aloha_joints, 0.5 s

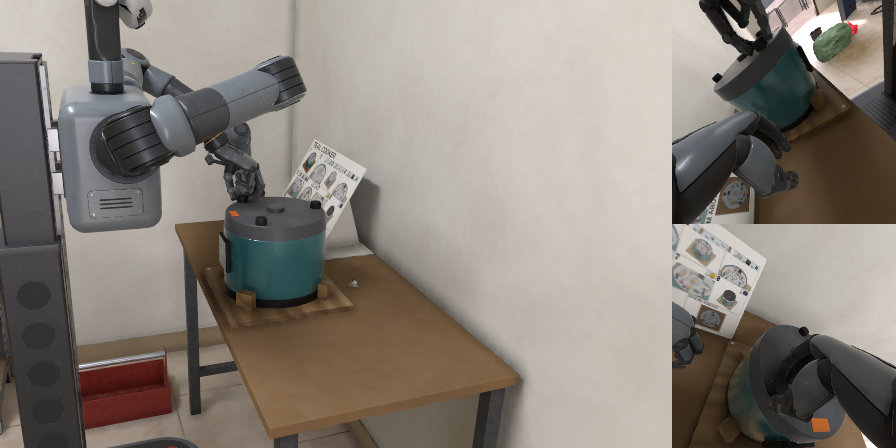R joints 111 13 -88 118 80 -97 149, 357 153 234, 0 -1 -100, 92 -39 0, 28, tips 17 24 124, 26 69 125, 6 67 124, -13 41 58. L joints 60 105 -84 120 135 -44 -79, 410 330 114, 1 0 -100, -17 99 0, 29, tips 17 -24 123, 26 -70 125, 6 -69 124, -13 -40 67. Torso joints 609. Base. Camera 5 -1300 682, 36 87 -33, 93 -37 5
[1.050, 1.825, -1.471, 2.094, 2.348, -0.773, -1.374, 0.30, 0.017, -0.024, 0.123, 0.026, -0.070, 0.125, 0.006, -0.069, 0.124, -0.013, -0.040, 0.067, 1.943, 0.235, -1.543, 2.057, 1.396, -1.700, 2.598, 0.29, 0.017, 0.024, 0.124, 0.026, 0.069, 0.125, 0.006, 0.067, 0.124, -0.013, 0.041, 0.058, 0.609, 0.000, 0.000, 0.000]

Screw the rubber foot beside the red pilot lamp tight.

[1.049, 1.822, -1.472, 2.091, 2.349, -0.772, -1.377, 0.30, 0.017, -0.024, 0.123, 0.026, -0.069, 0.125, 0.006, -0.069, 0.124, -0.013, -0.040, 0.067, 1.886, 0.540, -1.676, 2.309, 0.933, -1.191, 1.883, 0.29, 0.017, 0.024, 0.124, 0.025, 0.070, 0.125, 0.006, 0.069, 0.124, -0.013, 0.040, 0.066, 0.610, 0.000, 0.000, 0.000]
